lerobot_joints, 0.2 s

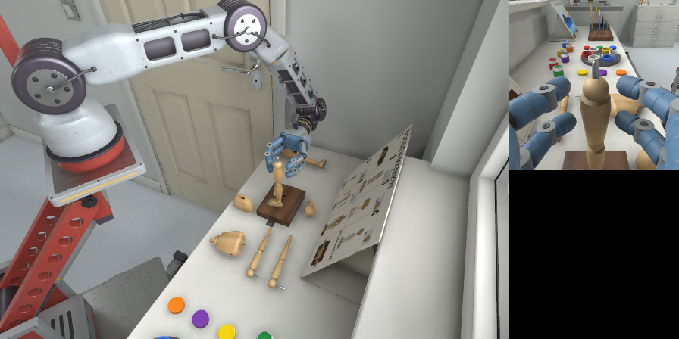R joints 6 81 69 -39 104 -109, 612 -199 181, -83 -53 -16, -54 84 2, 39, tips 19 -28 147, 18 28 146, -18 27 147, -18 -26 146. Torso joints 565. Base. Camera 256 -751 774, 33 66 -67, 86 -50 -7
{"j1.pos": 5.9, "j2.pos": 81.5, "j3.pos": 69.0, "j4.pos": -39.0, "j5.pos": 103.9, "j6.pos": -109.4, "grip.pos": 31, "thumb_x.pos": 18.9, "thumb_y.pos": -27.5, "thumb_z.pos": 146.6, "index_x.pos": 18.4, "index_y.pos": 27.7, "index_z.pos": 146.4, "middle_x.pos": -18.4, "middle_y.pos": 27.3, "middle_z.pos": 146.6, "ring_x.pos": -18.4, "ring_y.pos": -25.5, "ring_z.pos": 146.0, "t1.pos": 565.0, "forward.pos": 0.0, "left.pos": 0.0, "turn_left.pos": 0.0}

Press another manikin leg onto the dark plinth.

{"j1.pos": 5.7, "j2.pos": 80.1, "j3.pos": 69.8, "j4.pos": -38.9, "j5.pos": 104.6, "j6.pos": -109.8, "grip.pos": 30, "thumb_x.pos": 18.9, "thumb_y.pos": -26.6, "thumb_z.pos": 146.6, "index_x.pos": 18.4, "index_y.pos": 28.1, "index_z.pos": 146.1, "middle_x.pos": -18.4, "middle_y.pos": 27.6, "middle_z.pos": 146.5, "ring_x.pos": -18.4, "ring_y.pos": -26.2, "ring_z.pos": 146.9, "t1.pos": 565.0, "forward.pos": -0.1, "left.pos": 0.0, "turn_left.pos": 0.0}
